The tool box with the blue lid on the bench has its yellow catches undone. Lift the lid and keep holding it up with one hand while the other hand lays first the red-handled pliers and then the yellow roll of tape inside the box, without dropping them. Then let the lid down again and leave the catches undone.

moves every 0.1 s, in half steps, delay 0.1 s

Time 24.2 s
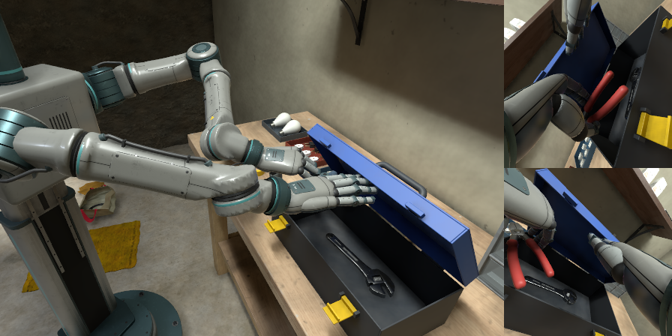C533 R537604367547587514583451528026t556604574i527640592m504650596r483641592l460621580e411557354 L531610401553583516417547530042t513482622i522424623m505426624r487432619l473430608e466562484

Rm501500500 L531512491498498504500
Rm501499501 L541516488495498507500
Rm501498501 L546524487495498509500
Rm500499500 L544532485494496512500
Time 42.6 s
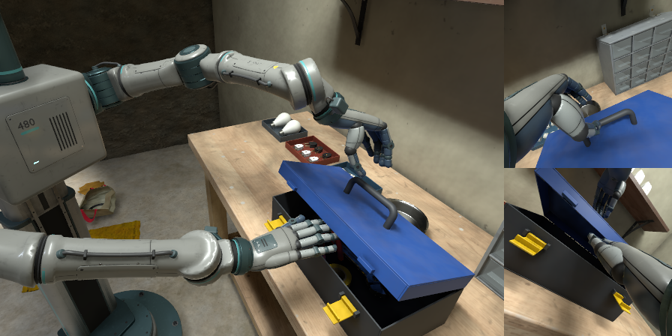C533 R524629361557580519576440525027t556604574i527640592m504650596r483641592l460621580e398582328 L561585385527591468410512458040t515480622i521425623m504425623r487424619l472423607e465557453

L498530491t500497500i500503500m500503500r500504500
Rm500499500 L497538490i500501500m500501500e504522499
Rm500500499 L498540488499500498500t501490498i500505499m500503499r500501500e504520499
Rm500501498 L500538490t500497500i500501500m500501500e502514499
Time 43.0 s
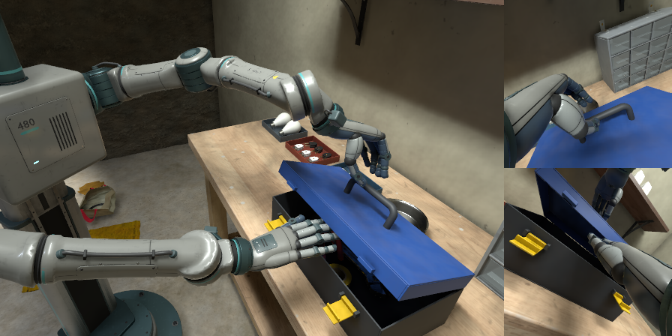C533 R524629361557580519576440525026t556604574i527640592m504649597r483641592l460621580e398582328 L561591383527591468410512459033t515477622i521429623m504429623r487429619l472427608e466559452

Rm500502498 L498530491t501490497i500506499m500504499e500512500
Rm500502498 L498522494t500504501i500498500m500499500
Rm500501499 L498512497i500498501
Rm500501499 L499504498t499506502i500497501m500498501
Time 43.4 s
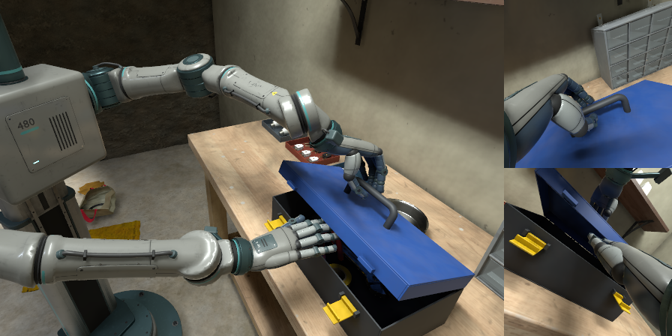C533 R524629361557580519576440525026t556604574i527640592m504649597r483641592l460621580e398582329 L561598381528590467410513458022t516469620i521433622m504432622r487429619l472427608e466562452

hold
Rm500502499 Lt500495501i500506500m500505501r500506500l500504500
Rm500501500 Lt500488500i500512499m500512500r500512500l500510500
Lt500495500i500506500m500505500r500507500l500508500
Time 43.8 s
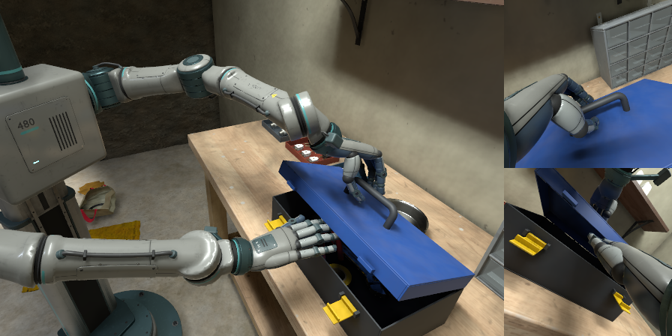C533 R524629361557580519576440525026t556604574i527640592m504649597r483641592l460621580e398582328 L561598381528590467410513458028t515474622i521431623m504431623r487430619l472428608e466562452

Rm500501499 Lt501492497i500505499m500502499r500507500l500508500
Rm500502498 Lt500496500i500504499m500504500l500505500
Lt500497500i500503499
Rm500502498 Li500501500
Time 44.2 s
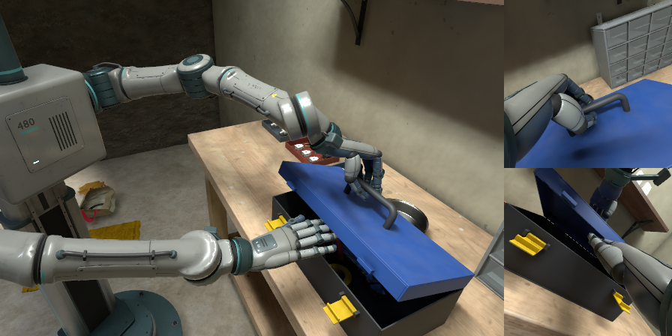C533 R524629361557580519576440524026t556604574i527640592m504649598r483641592l460621580e398582328 L561598381528590467410513458010t516464621i521441622m504438623r487441620l472439608e466562452

Rm500501499 Lt500499500i500498500
Rm501500500
Lm500501500r500501500l500502500
Lt501491497i500503500m500503499r500504500l500505499
Lt502483493i499508498m500505498
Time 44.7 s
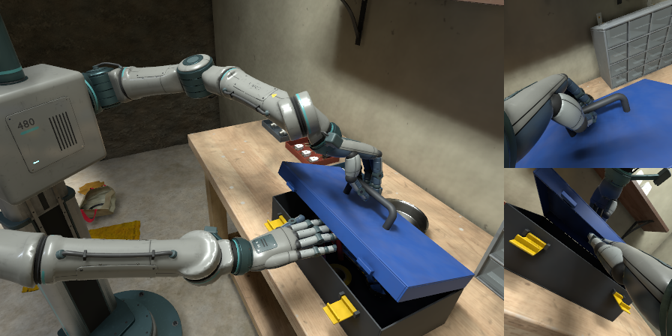C533 R524629361557580519576440524026t556604574i527640592m505649598r483641592l460621580e398582328 L561598381528590467410513458008t515464622i521440622m504442623r487442619l472440608e466562452

Rm500502497 Lt502480491i499510497m500506497
Rm499501498 L501498502t499503502i500501500m500497501r500497500l500496501
Rm499500500 Li501500500l500496501
R498502501 Lt500504502
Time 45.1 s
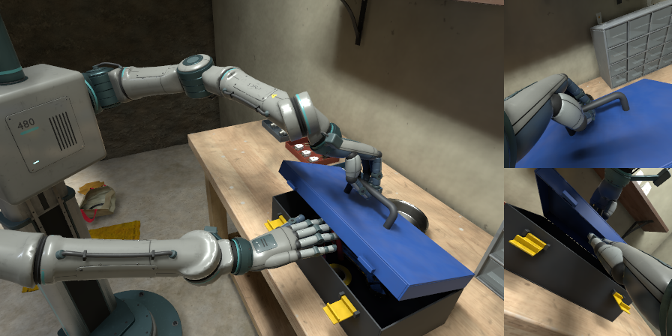C533 R524629361557580519576440525027t556604574i527640592m505650596r483641592l460621580e398582328 L561598381528590467410513458000t515460621i521442622m504447621r487445620l472443607e466562452

R492506499 Lt500502500l500499500
R482512494m500501499
R460514486m500499500 Lt501499499
R441510481m501500500 L500500500502500499500t501496499i500505499m500506500r500505500l500506499
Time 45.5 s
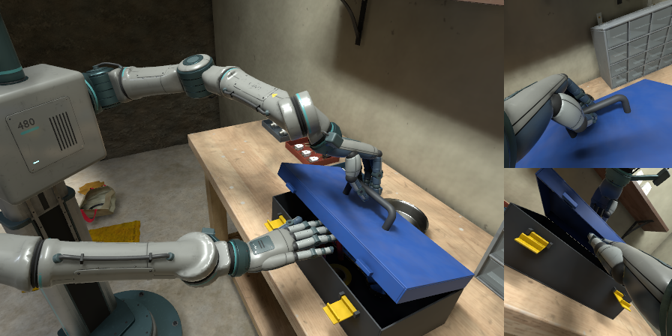C533 R521631361557580519576440525026t556604574i527640592m504650597r483641592l460621580e394585325 L561598381528590467410513458010t514467623i521442622m504442623r487442620l472440608e466562452

R423502474 L494502499503500495500
R412494473500500500500 L489506496504500489500t501496499i500505499m500505500r500505500
R406486472 L485510494506502482500t501490497i499502499m500500499r500505500l500503499
R409482473m499500500 L481514492509502480500t502481493i499506498m500502498
